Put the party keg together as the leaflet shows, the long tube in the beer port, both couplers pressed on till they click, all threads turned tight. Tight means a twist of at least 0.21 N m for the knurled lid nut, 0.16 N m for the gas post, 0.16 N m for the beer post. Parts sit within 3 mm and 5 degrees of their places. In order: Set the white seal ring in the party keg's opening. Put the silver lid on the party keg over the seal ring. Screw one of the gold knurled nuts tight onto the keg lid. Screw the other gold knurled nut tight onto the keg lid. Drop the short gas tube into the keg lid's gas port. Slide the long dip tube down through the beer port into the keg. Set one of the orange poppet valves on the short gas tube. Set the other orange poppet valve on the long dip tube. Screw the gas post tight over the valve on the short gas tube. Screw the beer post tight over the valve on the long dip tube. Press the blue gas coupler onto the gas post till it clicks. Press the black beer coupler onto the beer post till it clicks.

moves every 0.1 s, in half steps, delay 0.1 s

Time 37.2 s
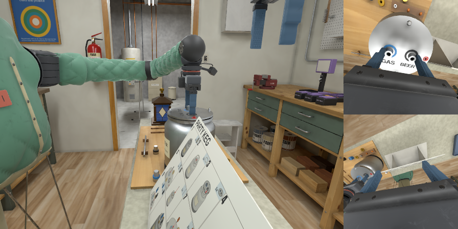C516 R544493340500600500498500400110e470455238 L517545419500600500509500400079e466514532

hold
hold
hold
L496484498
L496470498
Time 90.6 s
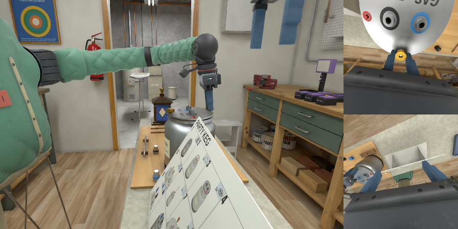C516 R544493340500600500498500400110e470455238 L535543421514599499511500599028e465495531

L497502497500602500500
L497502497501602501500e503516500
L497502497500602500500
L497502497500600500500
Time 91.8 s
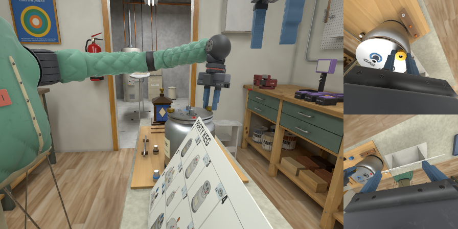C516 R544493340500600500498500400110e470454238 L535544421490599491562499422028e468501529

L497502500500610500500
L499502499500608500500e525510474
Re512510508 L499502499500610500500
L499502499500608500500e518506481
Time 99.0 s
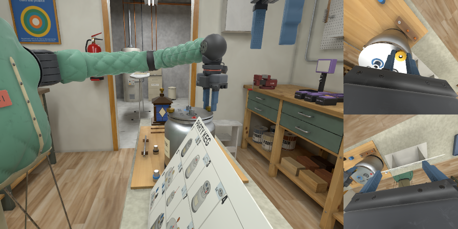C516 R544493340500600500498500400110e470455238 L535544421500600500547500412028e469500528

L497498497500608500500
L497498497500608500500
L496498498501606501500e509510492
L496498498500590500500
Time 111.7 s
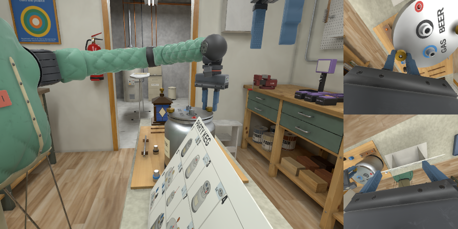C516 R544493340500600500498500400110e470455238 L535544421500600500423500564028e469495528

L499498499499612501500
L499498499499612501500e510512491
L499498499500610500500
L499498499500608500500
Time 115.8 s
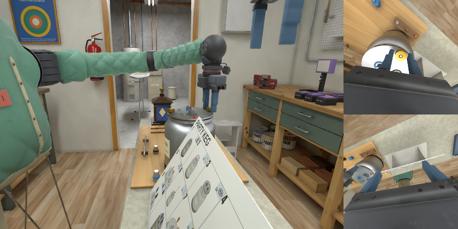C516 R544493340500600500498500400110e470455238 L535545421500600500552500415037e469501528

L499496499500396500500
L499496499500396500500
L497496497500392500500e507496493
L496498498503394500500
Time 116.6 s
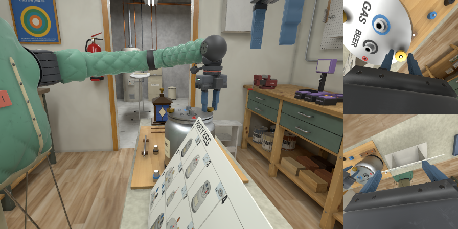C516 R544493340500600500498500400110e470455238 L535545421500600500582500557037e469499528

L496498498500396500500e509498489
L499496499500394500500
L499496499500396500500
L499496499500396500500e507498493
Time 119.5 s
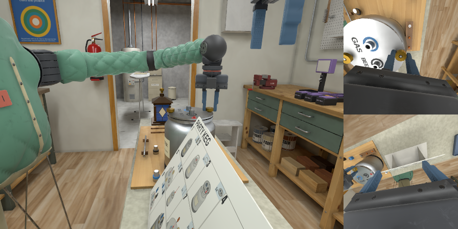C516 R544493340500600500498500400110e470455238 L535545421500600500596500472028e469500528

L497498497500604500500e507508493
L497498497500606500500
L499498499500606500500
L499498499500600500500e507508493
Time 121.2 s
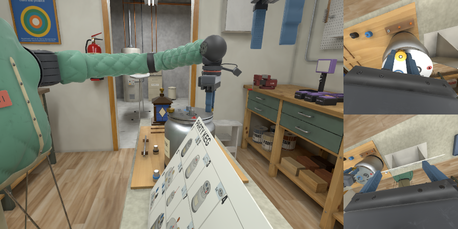C516 R544493340500600500498500400110e470455238 L535545421500600500460500409029e469503528

hold
hold
hold
L497498500
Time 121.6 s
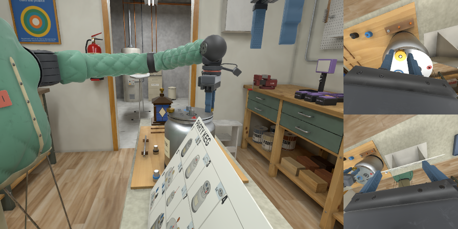C516 R544493340500600500498500400110e470455238 L535545421500600500459500409037e469503528

hold
hold
hold
L499486499
L497474497e511488488
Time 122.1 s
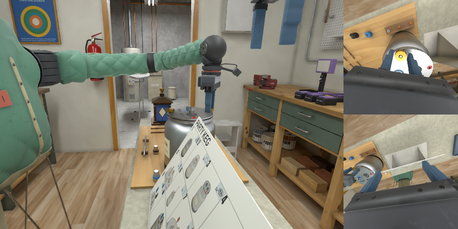C516 R544493340500600500498500400110e470455238 L535545421500600500459500409037e469503528

L494464497
L490462498500496500500
L480472496500482500500
L468482494500466500500
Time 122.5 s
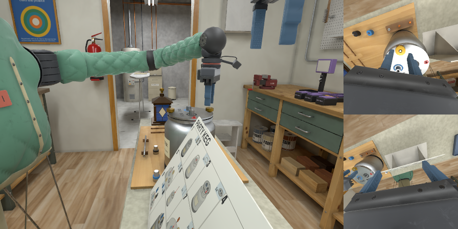C516 R544493340500600500498500400110e470455238 L534538421500600500462500408037e469500528

L454488493500452500500
L442490493500444500500e491496508
L442492493500446500500e490492509
L448492493500452500503
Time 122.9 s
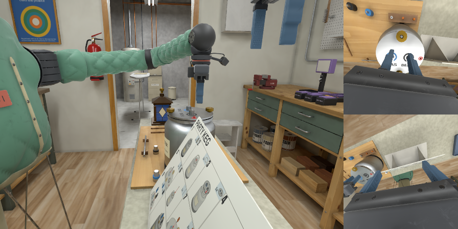C516 R544493340500600500498500400110e470455238 L524536420500600500498500400037e466498531

L452494492501454501500
L452496492501452501500
L445496493500444500500
L437496492500438500500e488492511
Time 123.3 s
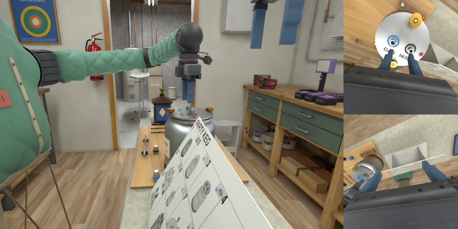C516 R544493340500600500498500400110e470455238 L513536419500600500535500406040e464497533

L438496491500442500500
L449498492500452500500
L463504495500464500500
L478510496501478501500
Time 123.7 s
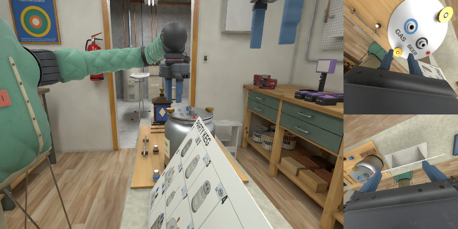C516 R544493340500600500498500400110e470455238 L501536417501600500570499428040e460495536

L489514497
L496514496
L497508497
hold
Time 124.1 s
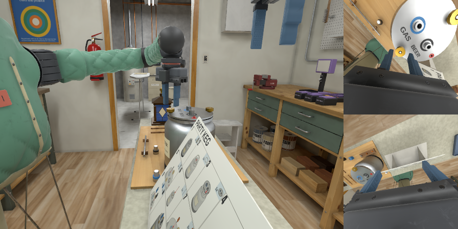C516 R544494340500600500498500400110e470455238 L499539417500600500574500433040e460496536

hold
hold
L497500500500496500500
L497506500500492500500
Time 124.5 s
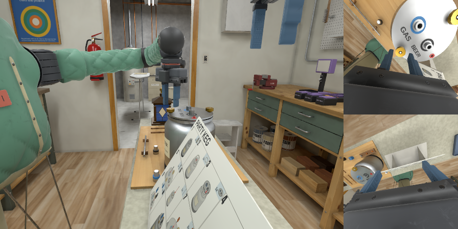C516 R544493340500600500498500400110e470455238 L499540417500600500574500433040e460496536

L496514498
L496518498499496499500
L496518498
L499514499
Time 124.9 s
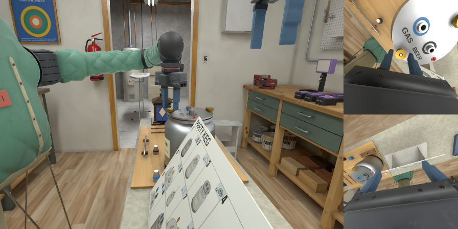C516 R544493340500600500498500400110e470455238 L499543417500600500577500436040e460498537

L499506499
hold
L497496497500500500460
hold
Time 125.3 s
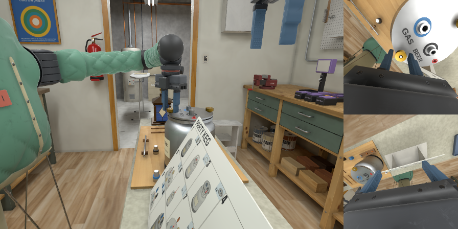C516 R544493340500600500498500400110e470455238 L499545418500600500577500436040e459499537

hold
hold
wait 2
L496498498500524500500e504500496
L496498498500550500500
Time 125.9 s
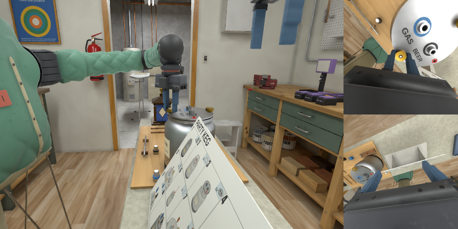C516 R544493340500600500498500400110e470455238 L499545417500600500577500436028e460499537

L496498498501574501500
L496498498501588501500
L497498500500582500500e506508495
L497498500500562500500
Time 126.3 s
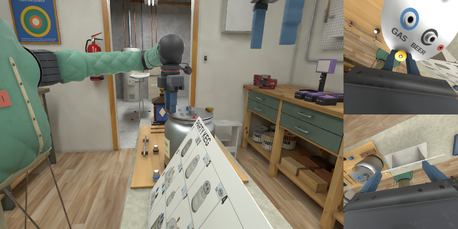C516 R544493340500600500498500400110e470455238 L499545417500600500538500408030e460500537

L497496500500534500500
hold
hold
L497496500500502500510
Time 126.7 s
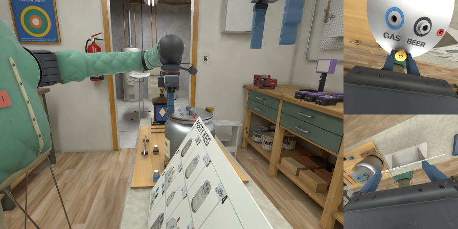C516 R544493340500600500498500400110e470456238 L499545417500600500510500401029e460500537

L497496500500502500508
hold
hold
hold
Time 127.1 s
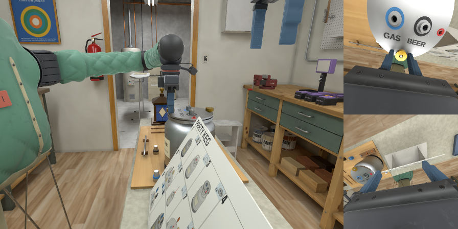C516 R544493340500600500498500400110e470456238 L499545418500600500509500400037e460500537

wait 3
L497498497
hold
L497498497
hold
hold
L499486499
L499472499
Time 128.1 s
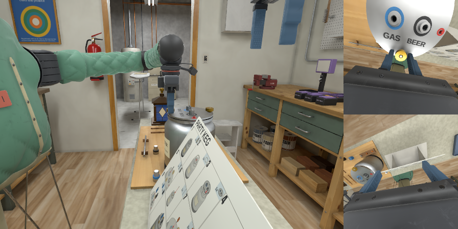C516 R544493340500600500498500400110e470456238 L499545417500600500509500400037e460500537

L503456500
L513446502
L531456510501498501500
L551472521501494504497e507490493
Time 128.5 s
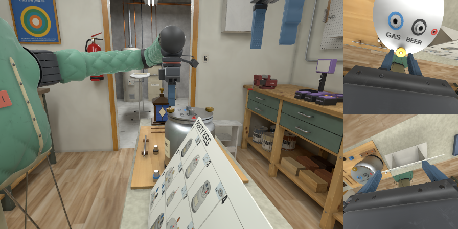C516 R544493340500600500498500400110e470456238 L500537418500600500509500400037e460497536

L575488529498492507500e509496492
L592494536498492507500
L598498540500492506500
L598502540500492506500
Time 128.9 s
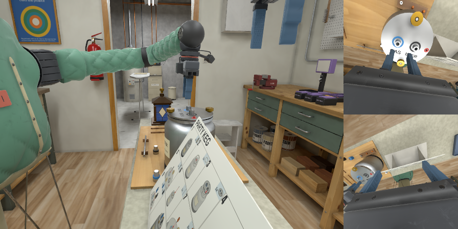C516 R544493340500600500498500400110e470455238 L517533424495600499514500401034e461496535

L597512539500492506500e527514479
L590528534498492507497e531514472
L571550528498492507500
L553572523498490507500
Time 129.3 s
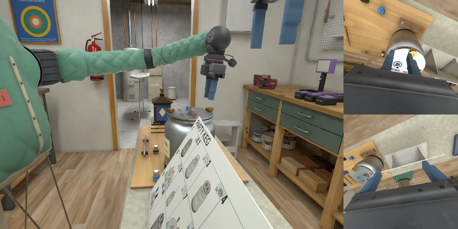C516 R544493340500600500498500400110e470455238 L538537432489599497520500402034e465498532

L532590512500490506500
L514606504500492506497e518550487
L503612500498492507500e512548489
L499610499497492506500e512552486
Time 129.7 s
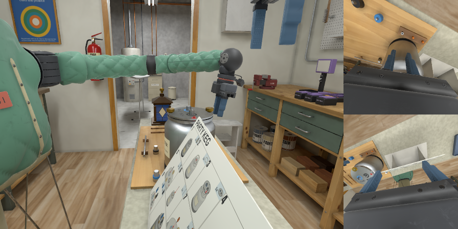C516 R544493340500600500498500400110e470456238 L547557436483598495527500404028e468507530

L494600497498492504500e509550489
L494586497498492504500e511544485
L496574498498494504500e512544484
L497552497e511524488
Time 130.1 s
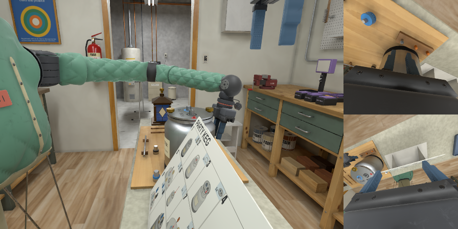C516 R544494340500600500498500400110e470455238 L546580436478597492533500406028e468517529

L496538498500498503500e512522486
L499518499
L499504499
hold
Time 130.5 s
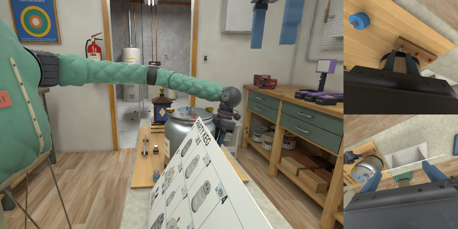C516 R544493340500600500498500400110e470455238 L547589436477597491535500406028e468520528

hold
hold
hold
L499508496
L499520493
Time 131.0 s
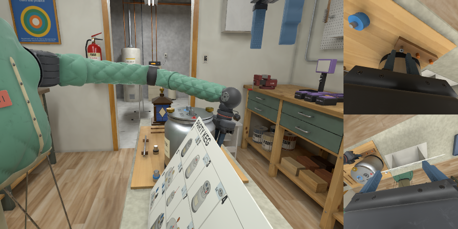C516 R544493340500600500498500400110e470455238 L546590436477597491535500406028e468520528

L497522494
L494514497
L496508498
L497502497
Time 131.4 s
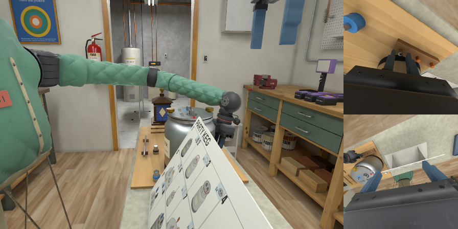C516 R544493340500600500498500400110e470455238 L546594435477597491535500406028e469523528

L497498497
hold
hold
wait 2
L499496501
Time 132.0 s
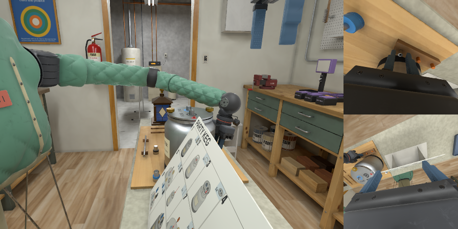C516 R544493340500600500498500400110e470455238 L546595435477597491535500406028e469523528

hold
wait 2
L497496497500500500472
hold
hold
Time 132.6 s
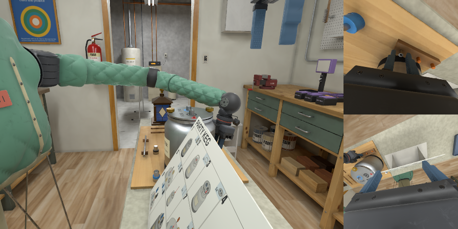C516 R544493340500600500498500400110e470455238 L546595435477597491535500406028e469523528

hold
hold
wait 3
L499486499
L499472499
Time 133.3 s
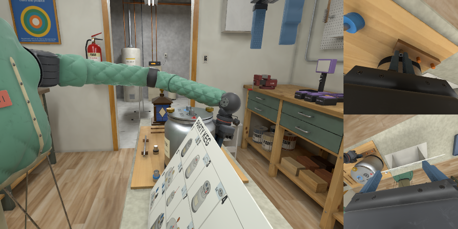C516 R544493340500600500498500400110e470455238 L546595435477597491535500406012e469523528

L499448499
L497426497e507472496
L494404497500504500500
L493390498500508500500
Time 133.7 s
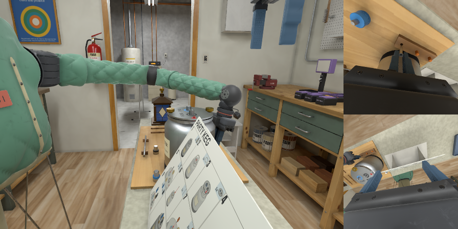C516 R544493340500600500498500400110e470455238 L546585435477597491535500406012e468519529

L493384498500510500500e510460491
Re511506509 L493382498500510500500e513456488
Re509514510 L492384497501510501500e515458487
L489386497501510501500e515462484
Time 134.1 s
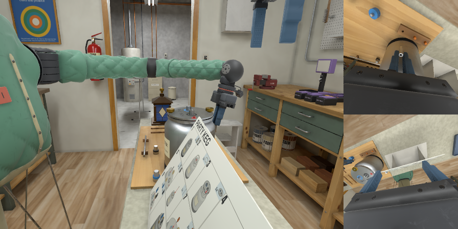C516 R544493340500600500498500400110e470454238 L545560435477597492528499404012e468508529

L483378493500512500500e511458488
L471394491499512501500e508468490
L457410485500512503500e506470492
L443438481501510501500e502478496
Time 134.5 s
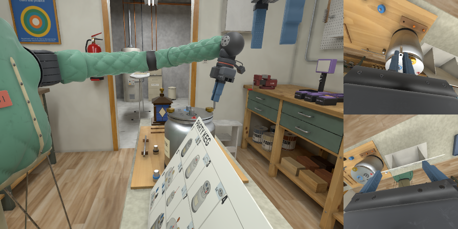C516 R544493340500600500498500400110e470455238 L541536434476597494520499402012e468499529

L430460477500508500500
L422480473500508500500
L425492473500508500500
L437498478500506503500
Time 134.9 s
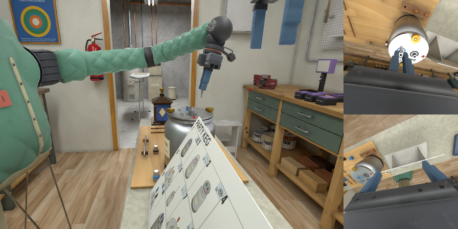C516 R544493340500600500498500400110e470455238 L527527430476597497513500401012e465495531

L456508484e501504499
L474516489500502500500
L483518493
L493516495
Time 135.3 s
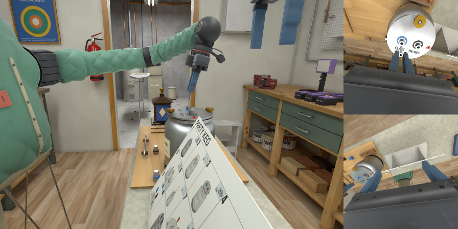C516 R544493340500600500498500400110e470456238 L517529427475597498510500400012e463496533

L497508497
hold
hold
hold
hold
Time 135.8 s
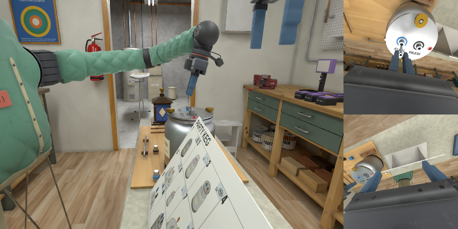C516 R544493340500600500498500400110e470456238 L516531426475597497509500400012e463497534

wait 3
L499502499
L499506499
L499506499
L499506499
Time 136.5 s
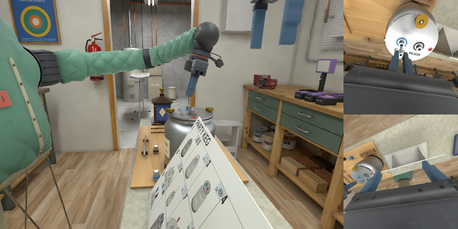C516 R544493340500600500498500400110e470456238 L516532426475597497509500400012e463498534

L499510499
L497514497
L497522497
L499528499
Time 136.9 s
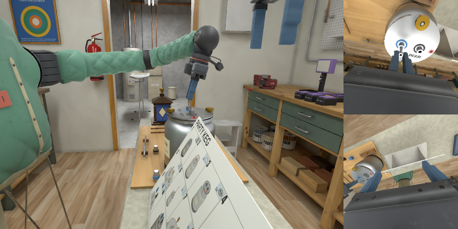C516 R544493340500600500498500400110e470456238 L516536426475597497509500400012e463499534

L499524499
L497516497
L496506498
hold
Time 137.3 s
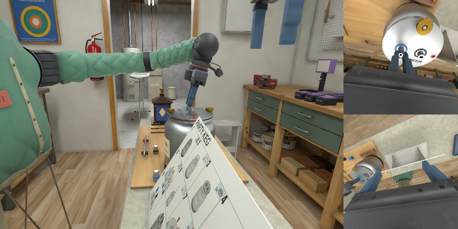C516 R544493340500600500498500400110e470456238 L516541426475597497509500400012e463502534

hold
hold
L499496499500500500510
L499498499500500500508
hold
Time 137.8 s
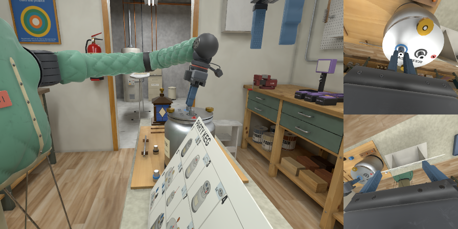C516 R544493340500600500498500400110e470456238 L516541427475597497509500400022e463502534

L497496497
hold
hold
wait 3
L496486498
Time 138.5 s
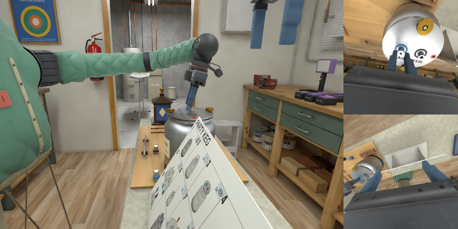C516 R544493340500600500498500400110e470456238 L516541426475597497509500400020e463502534

L493474501500498500500e503490497
L480474510503490500500e491488508
L461480519507478499500e479490516
L436488534510464496500e457496533
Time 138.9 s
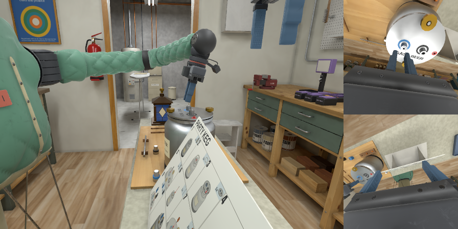C516 R544493340500600500498500400110e470455238 L513537428476597497515501401020e461500536

L418496547514452495503e437500549
L408512553517444498500e428500552
L408530551518442500500
L423550543520438501500
